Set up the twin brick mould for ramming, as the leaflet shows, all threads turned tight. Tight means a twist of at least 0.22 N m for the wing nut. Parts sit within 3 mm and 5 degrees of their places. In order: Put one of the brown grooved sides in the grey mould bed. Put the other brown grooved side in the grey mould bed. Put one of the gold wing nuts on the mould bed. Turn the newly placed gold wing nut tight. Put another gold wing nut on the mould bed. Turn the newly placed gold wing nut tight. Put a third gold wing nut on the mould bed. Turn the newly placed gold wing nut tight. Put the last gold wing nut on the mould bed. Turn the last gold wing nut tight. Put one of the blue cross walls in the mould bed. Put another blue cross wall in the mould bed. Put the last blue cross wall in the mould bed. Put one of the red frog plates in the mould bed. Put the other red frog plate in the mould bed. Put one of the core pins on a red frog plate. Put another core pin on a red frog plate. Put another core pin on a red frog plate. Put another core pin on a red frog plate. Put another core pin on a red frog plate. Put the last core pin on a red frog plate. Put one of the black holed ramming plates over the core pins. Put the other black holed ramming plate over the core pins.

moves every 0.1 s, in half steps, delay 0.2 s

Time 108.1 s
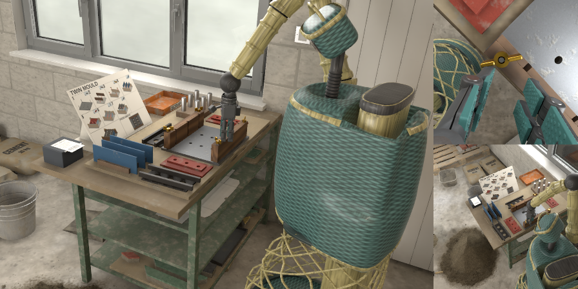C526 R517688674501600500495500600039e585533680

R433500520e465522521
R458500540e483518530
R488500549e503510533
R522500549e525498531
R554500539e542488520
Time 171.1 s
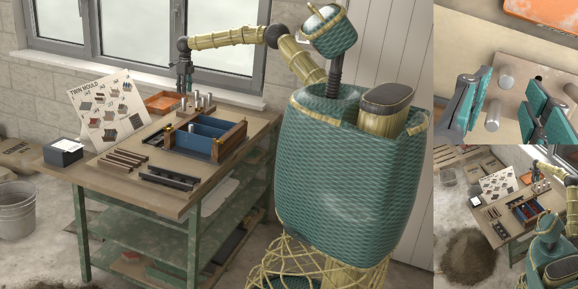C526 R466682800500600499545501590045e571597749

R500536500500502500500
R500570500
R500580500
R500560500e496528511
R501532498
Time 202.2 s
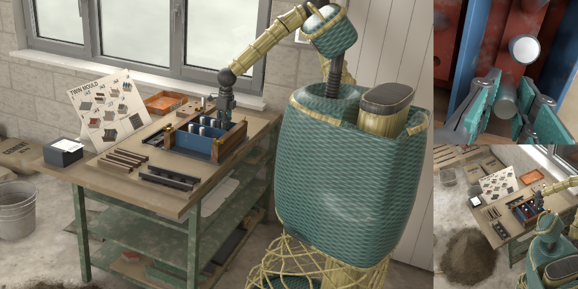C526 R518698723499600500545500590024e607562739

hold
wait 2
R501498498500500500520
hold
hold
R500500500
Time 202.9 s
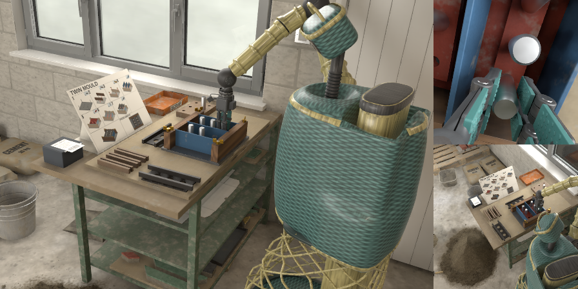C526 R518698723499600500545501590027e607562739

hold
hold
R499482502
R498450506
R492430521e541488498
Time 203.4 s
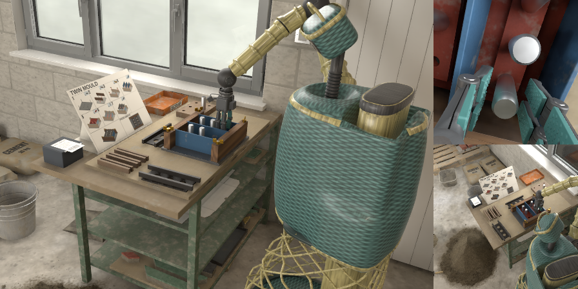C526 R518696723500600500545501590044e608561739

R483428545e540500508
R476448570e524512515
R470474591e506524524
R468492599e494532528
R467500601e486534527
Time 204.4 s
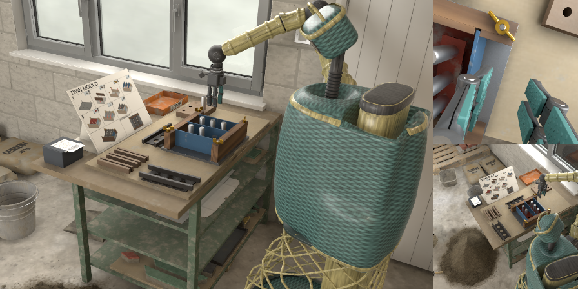C526 R505681765500600499545501590044e611572749

R467500601e465538519
R467502601e461540518
R467502601e458542516
R467500594e455542513
R470500587e453540510
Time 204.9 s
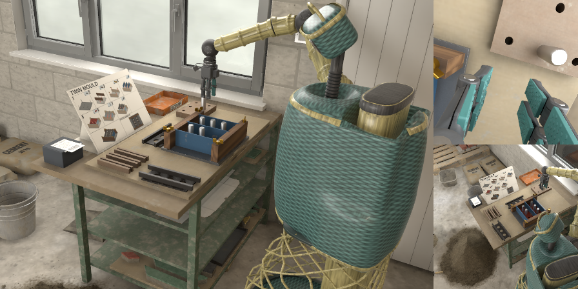C526 R496682796500600499545501589044e602583754

R476500564e466530506
R489500530
hold
hold
hold
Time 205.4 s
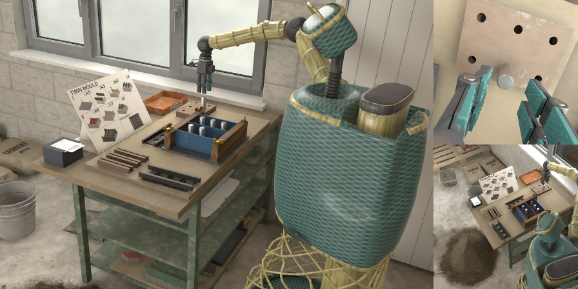C526 R492682807500600499545501589044e595590756

hold
hold
R498500499
hold
hold
hold
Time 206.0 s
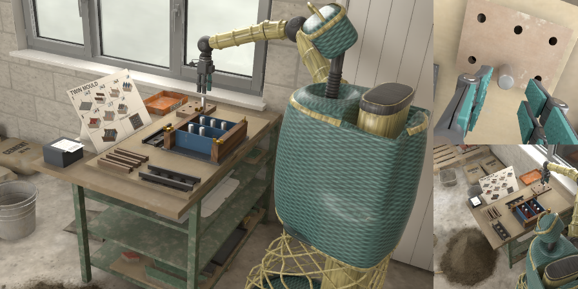C526 R492682807500600500545500589044e595590756

R499536497
R499570497
R500580500
R499560502e491528512
R501532498
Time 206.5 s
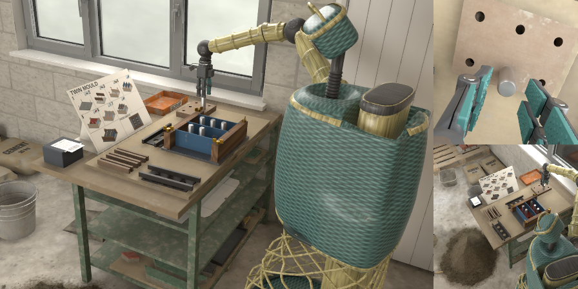C526 R492692807500600500545500589044e592594757

hold
hold
hold
R501500498500500500460
R499500497500500500460
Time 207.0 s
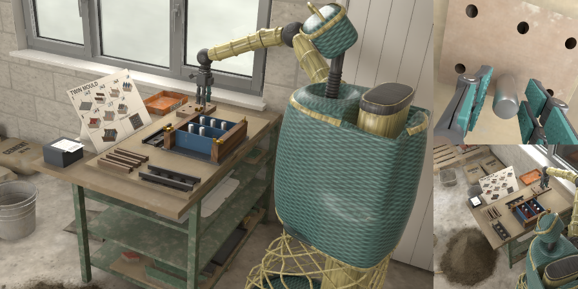C526 R492698807500600500545500589044e592596758

R498498499500500500460
R498498499500500500476
R500492500
R501464498
R501432498
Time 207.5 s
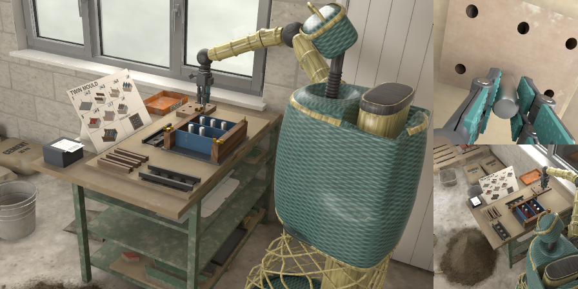C526 R492698807500600499545501589023e592596758

R500406494e514464486
R501400485e516460485
R503406469e521454482
R505416446e527450478
R510438422e530450477
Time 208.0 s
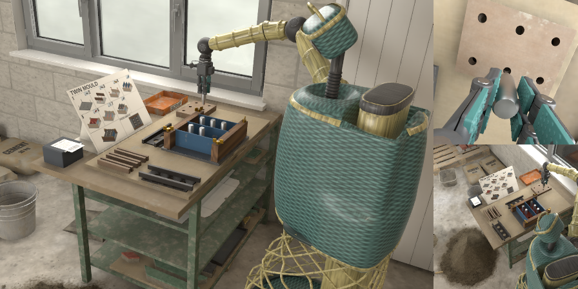C526 R492678805500600500545500589023e597586754

R513460407e532450478
R514482399e531456480
R515492395e527460478
R515498395e524464477
R516498393e519466477
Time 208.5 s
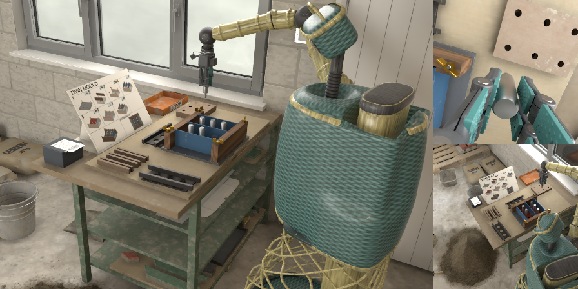C526 R495667782500600500545500589023e605573748

R514498392e515466476
R514498392e512466474
R516498393e508468473
R516498393e506468472
R515498395e502468471
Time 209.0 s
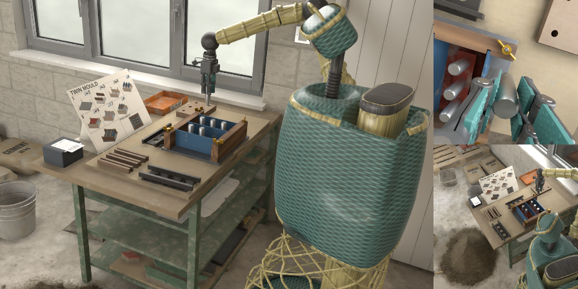C526 R499667754500600500545500589023e609563741

R514498394e498470470
R514498392e495470466
R514498392e492470465
R515502397e489472466
R513512402e484476468
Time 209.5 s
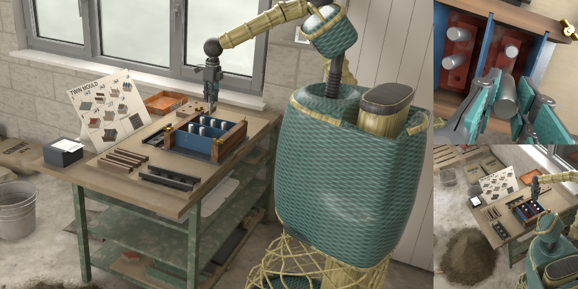C526 R502667725500600500545500589023e609554731

R512528415e474484471
R510542427e466492477
R507556447e460502487
R504564467e457508495
R502564484e458514499
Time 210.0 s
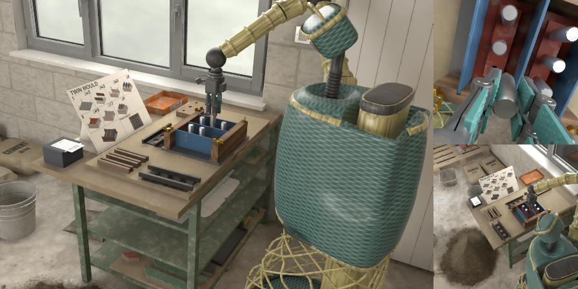C526 R505674702500600500545499589023e601550724

R502558490e461514501
R501532496e478510501
hold
hold
hold
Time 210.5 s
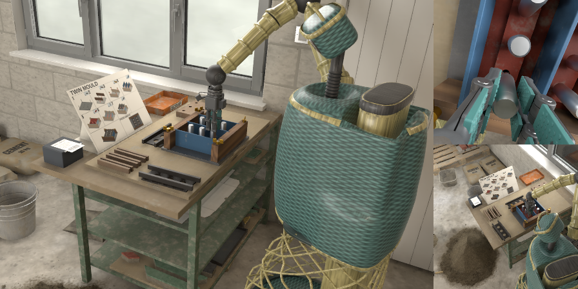C526 R506688699500600500545500589023e593553724

R498506499
R498512499499500502500
R500514500
R501512498
R501514498
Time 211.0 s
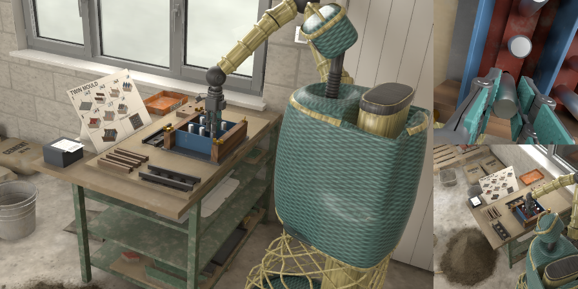C526 R506690699500600500545501589023e592553725

R500516500
R502518501
R502518501
R501518498
R501516498
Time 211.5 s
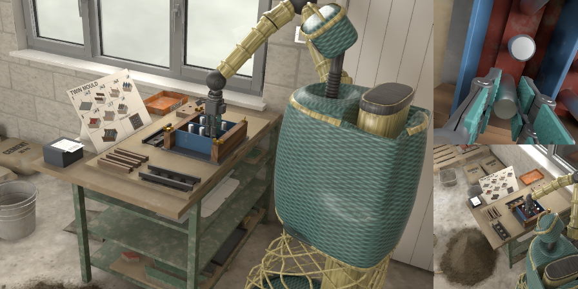C526 R506695699499600500545501589023e589555724

R500508500
hold
hold
R498502499500500500539
Re502506507
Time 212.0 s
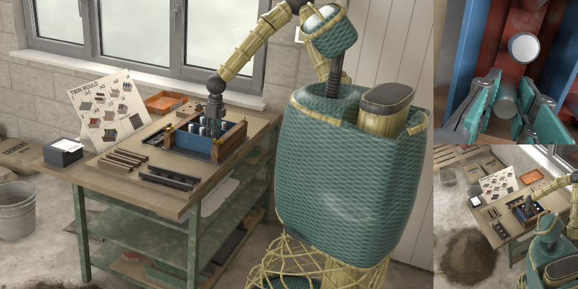C526 R506698699499600500545501589023e587555724

hold
hold
hold
R501502498
hold
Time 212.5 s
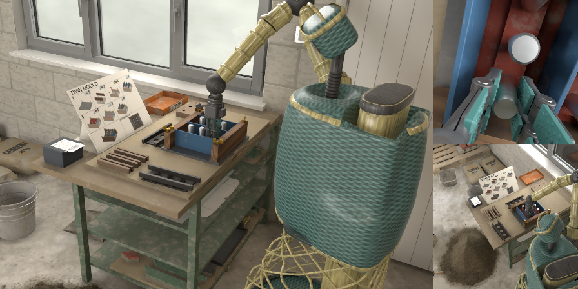C526 R506698699499600500545501589031e587556725

hold
R498494499
R496466494
R492438486
R480430463e514478480
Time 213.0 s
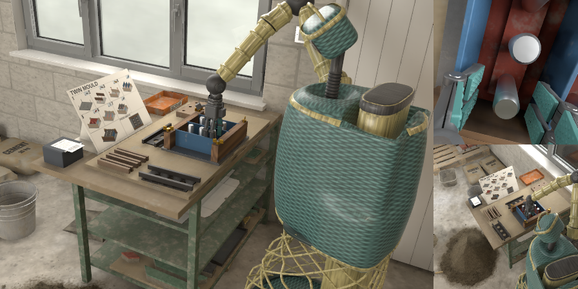C526 R505693698499600500545501589063e589555724

R465442438501498498500e486482469
R453468421e457486456
R446488410500498500500e438492449
R447500406e430498446
R447500408500498500500e430502446
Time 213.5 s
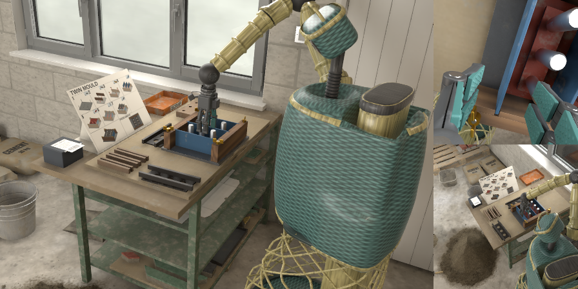C526 R495683682500600500543500590063e583550715

R447502408498496499500
R447500406
R447500408500498500500e439508441
R447500408500498500500e440512444
R447504408e440514444
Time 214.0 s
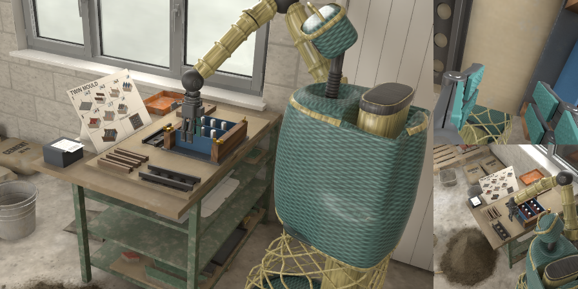C526 R481683657501600501542499591063e564551699

R450512411499498502500e441516442
R454528417e438524443
R459548427499498502500
R471564451
R484568473
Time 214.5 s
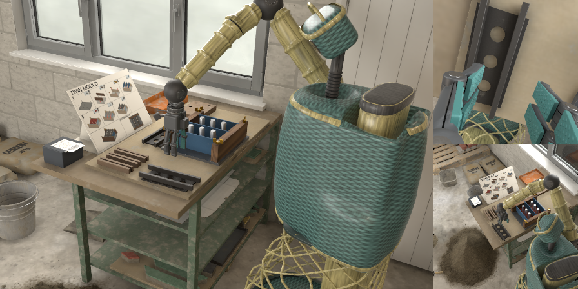C526 R467689634501600501540499592063e547557683

R495544490
R500516500
hold
hold
hold
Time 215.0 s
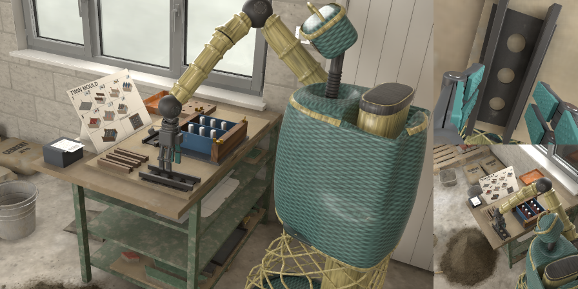C526 R465698631500600501540499592063e540561679

hold
R500498500500500500534
hold
hold
hold
hold
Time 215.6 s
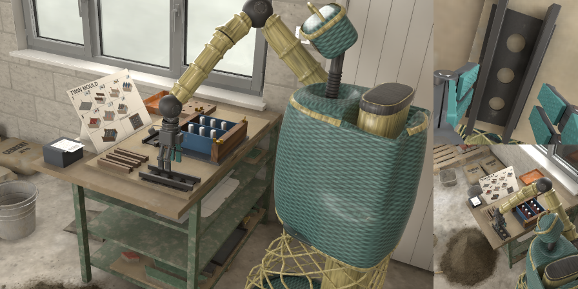C526 R465698631500600500540500592096e540561679

hold
R500520500
R498552499e471530498
R496570499e463538495
R496566500e467534490
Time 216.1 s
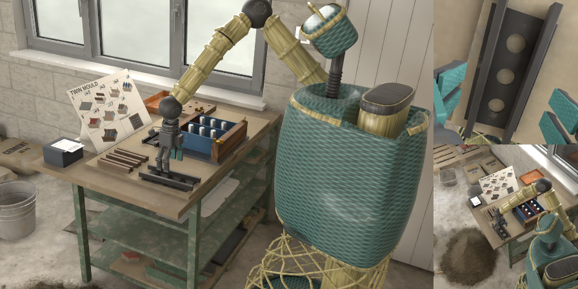C526 R465703631500600501540499592097e538564678

R500544500e478522490
R503518499e491508495
R502504501e499500497
Re501500498
hold
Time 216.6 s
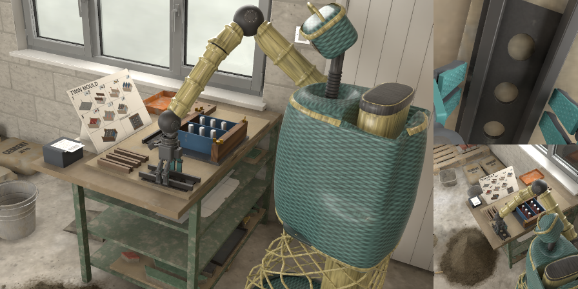C526 R464714631500600500540500592097e533569677

R500500500500498500460
R500500500500498500460
R500500500500500500460
R501500498500500500490
R501482498500500500490
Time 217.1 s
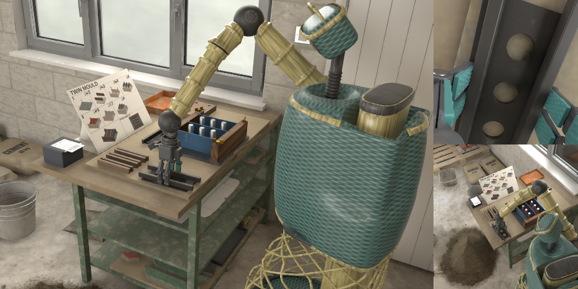C526 R464713631500600500539499592080e533569677

R499450497500500500490
R497414501
R500384504
R506384517500502500500e556452533
R511394534
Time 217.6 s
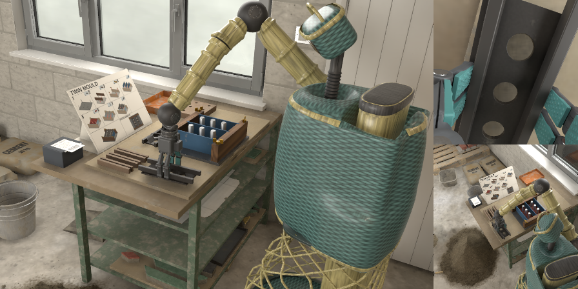C526 R464700631501600501539499592080e540562679

R519416558
R527436576499502502500
R533458589e559482565
R535476596500502500500e554492567
R536488599500504500500e551496564
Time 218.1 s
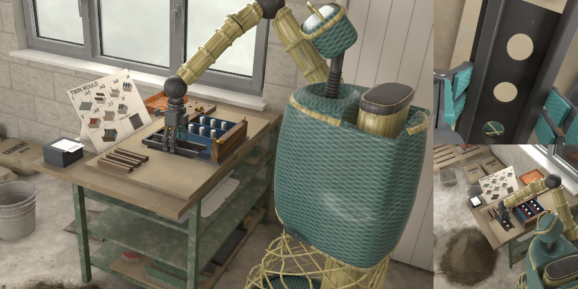C526 R472682650500600500540500591080e556554693

R538488599e552498560
R539486597e555498559
R538486599500502500500e556500557
R536488599500504500500e556502555
R536488599e556506555
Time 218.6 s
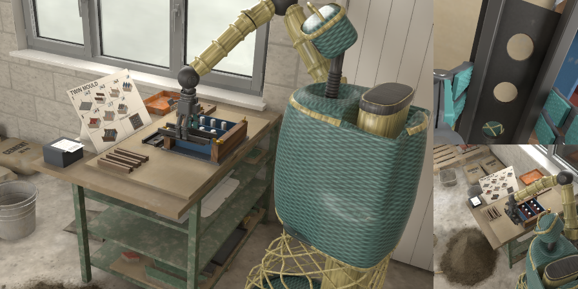C526 R481683674501600500542500591080e570553710

R535488594502502501500e556506551
R535490590e555510548
R531496582500502500500e546510538
R527504572500504500500e534512534
R518504549
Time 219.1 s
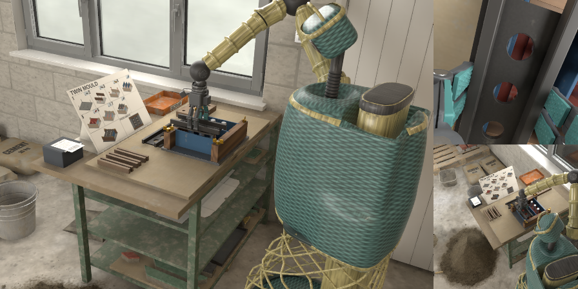C526 R491684699500600499543500590080e585556723

R508496520
hold
hold
hold
hold
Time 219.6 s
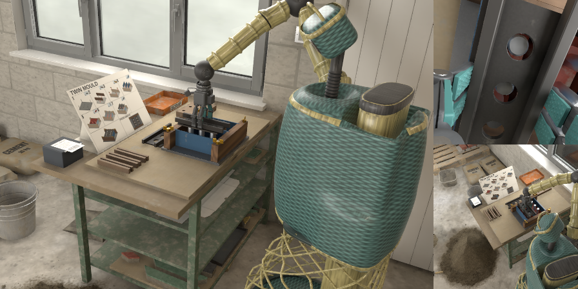C526 R493686705500600500545500589080e587557727

R501488498
hold
hold
R503488499
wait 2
R499494497
R499502497502500501500
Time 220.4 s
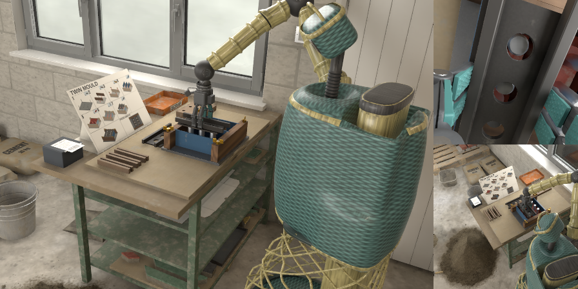C526 R493685705500600500545500589080e588557727

R501506498
R501504498
R501502498
R500504500
R501508498
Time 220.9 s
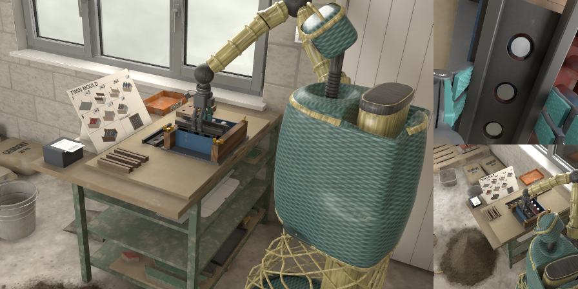C526 R493689705500600501545499589080e585558726

R503508499
R503500499
hold
hold
R501500498502500501516
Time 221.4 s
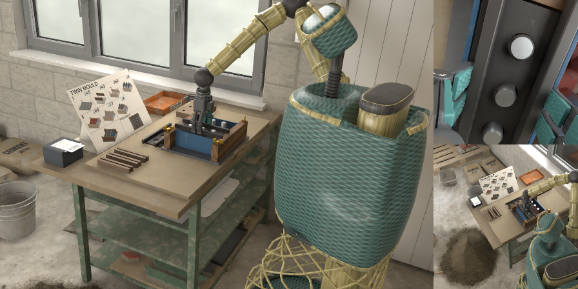C526 R493693705500600500545500589080e583559726

hold
hold
hold
R497498501500496500500
R482478508498480499500e508516520
R463460518499464497500e509528533
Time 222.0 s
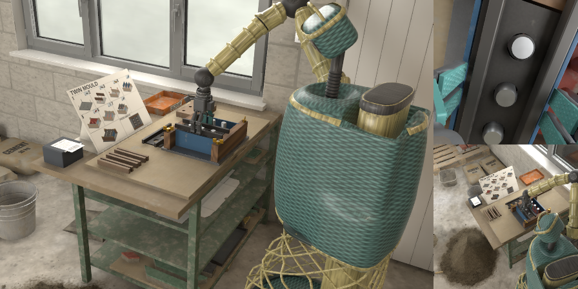C526 R493693705500600501544499590096e583558726

R445464529501448498500e496540539
R434478535500436500500
R429492536500432500500
R429498536500432500500
R430500534500432500500e463560531
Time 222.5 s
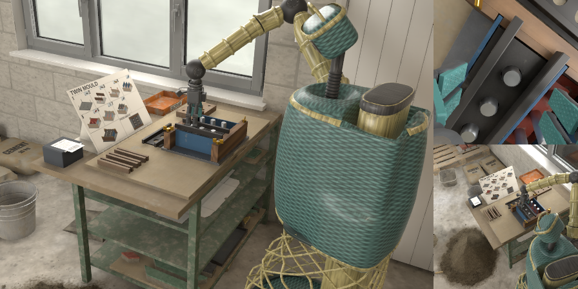C526 R480685712501600500502500600096e580570736

R430500534500432500500e462562527
R429504536499432502500e461558520
R430508534499432502500e457558514
R430518534502432501500e453562510
R432534533502434501500
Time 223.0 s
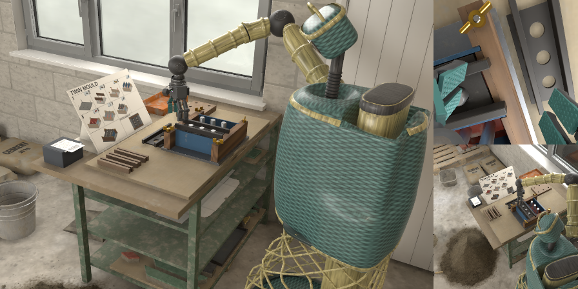C526 R461685722501600499441501581096e569586742

R448556525501450503500
R466566517501468503500
R485544507501484503500
R496516500
hold
